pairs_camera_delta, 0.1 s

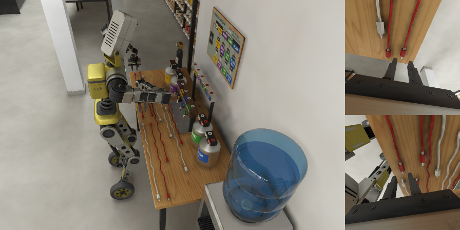R -224 -35 1897, 2 90 43, 98 -11 18, 29. L -348 -422 2320, -10 51 85, -98 11 -17, 29. Base. Camera 1321, 4 -74 -67

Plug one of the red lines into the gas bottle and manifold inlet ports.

R: position x=+0 y=+3 z=+2 grip=+1 | L: position x=+0 y=+2 z=+1 | base forward=+0 left=+0 turn_left=+0.0
